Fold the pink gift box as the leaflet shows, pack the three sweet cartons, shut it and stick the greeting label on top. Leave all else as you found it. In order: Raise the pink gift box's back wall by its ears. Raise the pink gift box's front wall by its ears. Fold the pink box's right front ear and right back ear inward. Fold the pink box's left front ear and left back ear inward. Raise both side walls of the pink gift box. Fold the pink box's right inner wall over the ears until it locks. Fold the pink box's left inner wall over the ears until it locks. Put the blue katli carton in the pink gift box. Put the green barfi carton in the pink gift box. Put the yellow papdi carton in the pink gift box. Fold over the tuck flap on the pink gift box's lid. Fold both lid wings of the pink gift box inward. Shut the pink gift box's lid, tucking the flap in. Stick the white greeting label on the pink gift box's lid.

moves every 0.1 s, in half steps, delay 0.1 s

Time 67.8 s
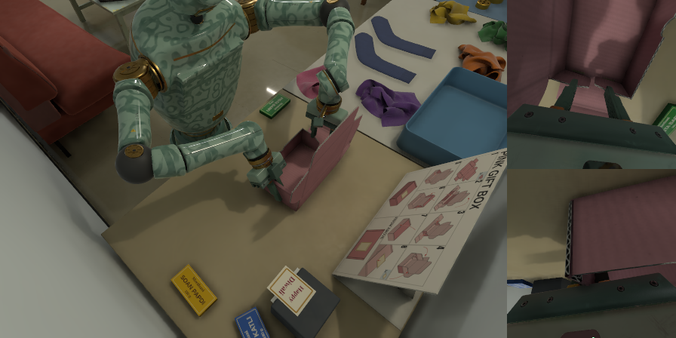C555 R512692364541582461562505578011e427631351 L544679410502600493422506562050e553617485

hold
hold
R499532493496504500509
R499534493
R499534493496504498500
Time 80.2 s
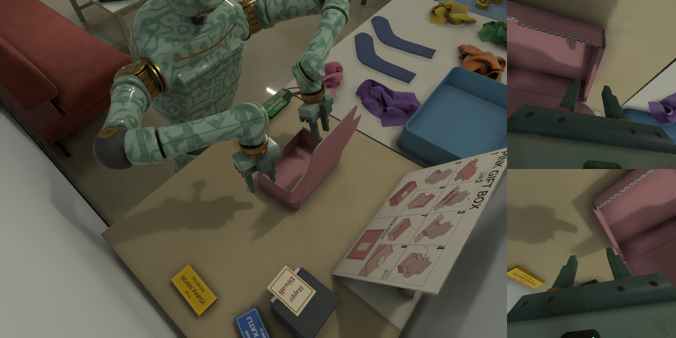C555 R496669359511598482589498545054e419617352 L543673412526594480562500579041e552606491

R429496440508580502500 L441482545505458518500
R428496442508580502506 L438492546501454512507
R426496441509580500500 L437494545501452512500
R429494440507580499504 L438492546501452512506
R429496440508580497500 L438492546503452512500
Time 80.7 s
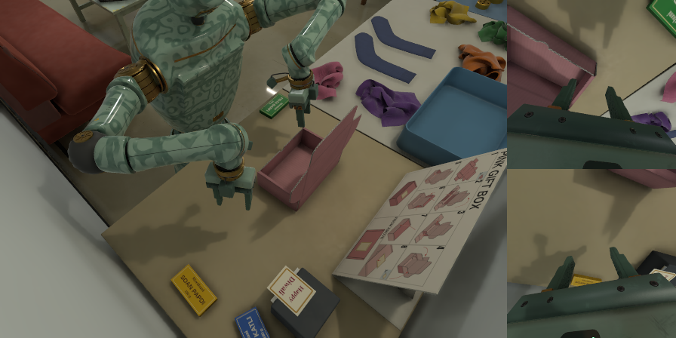C555 R477668344498599486597498474066e406618350 L528668423516598491530504595055e551603493

R428496442506578496500 L438492546503452512506
R430494443507578494500 L438492546501454512500
R428494442505580494500 L438492546500454513506
R429494440505580494500 L438492546502452514500
R428494442505578494500 L438492546503452512507
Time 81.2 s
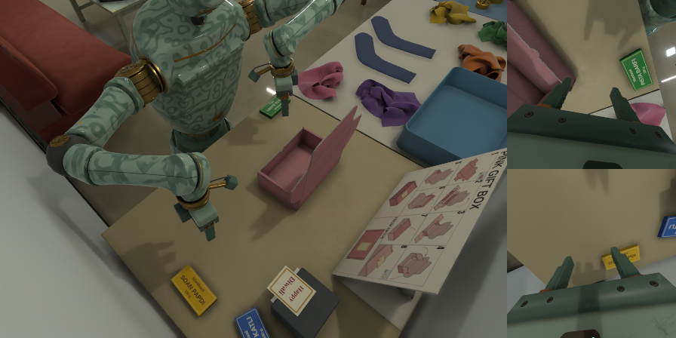C555 R459666328496600496555498417070e392622351 L513665435508600497488504599073e552603494

R428494442505578494500 L438492546501454512500
R444496454503562495500 L452494537501464512506
R473498478501530498500 L475496519501482507500
hold
R500500500499500502500
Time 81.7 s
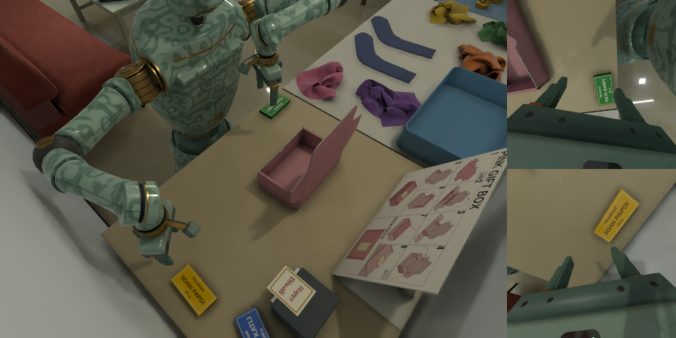C555 R444665316500600501501501400070e383625352 L500663445500600500455500589086e553605495

hold
hold
hold
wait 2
R500498504
hold
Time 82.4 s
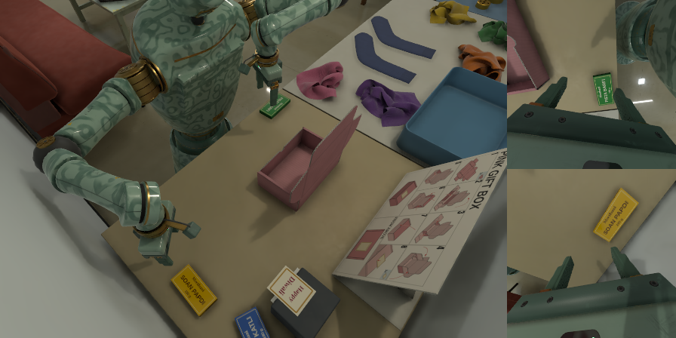C555 R444665316500600500501500400070e383624352 L500663445500600500455500589086e553605495

hold
hold
B500499504
B501496515
B502492531
R500500500 B504489547
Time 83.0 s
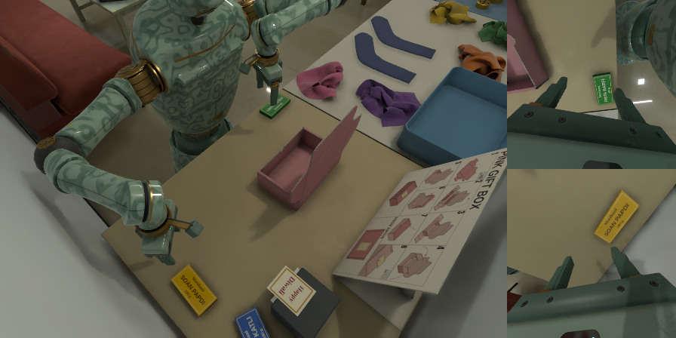C555 R446665316500600500503500400070e385624351 L500663445500600500454500589086e552605496

B505486560
B505484568
B505482572
B506482571
B506484567
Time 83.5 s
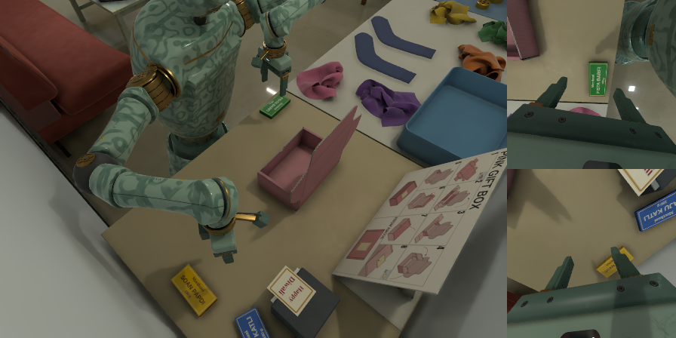C555 R481665318499600500524500403070e414624340 L506663456500600500436500577086e546605517

B504486557
L499500502 B503489545
B502493529
B501497513
hold
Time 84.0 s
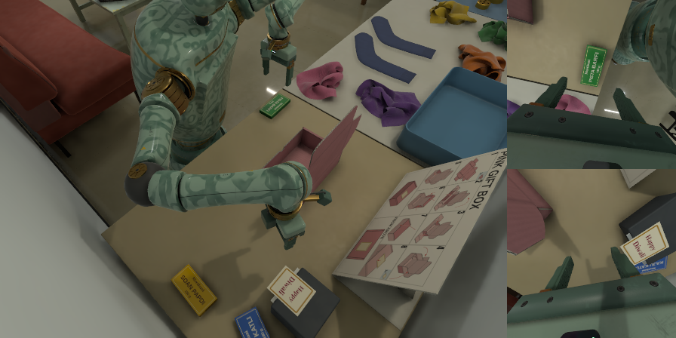C555 R510665326499600500542500409070e440624334 L509663466500600500423500563086e537605534

hold
R482502463498534495500 L498508499 B500500500
R469508426497568492500 L498518499
R460512406498584490500 L496524498
R460510406496586489500 L496524498
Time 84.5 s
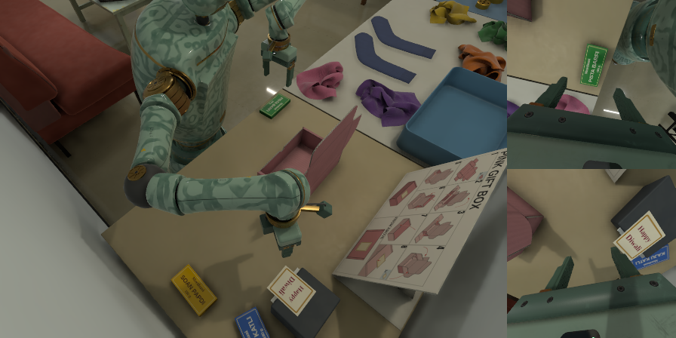C555 R508666319502600499520498402070e437626334 L509665466500600500422500563086e537606534

R459508408496584489500 L496522498
R459510408496584489500 L496522498
R460510406496584489500 L496522498500502500500
R460510406494584490500 L498524499
R462510407494584490500 L498524499
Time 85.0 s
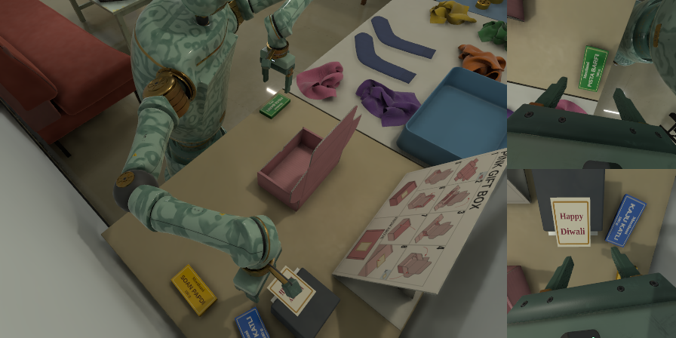C555 R498669295508599492447498415070e431630333 L508671466500600500423500563086e539609532

R463510414495580491500 L498522499
R477506445496552494500 L498512499
R491500481497520496500
hold
hold
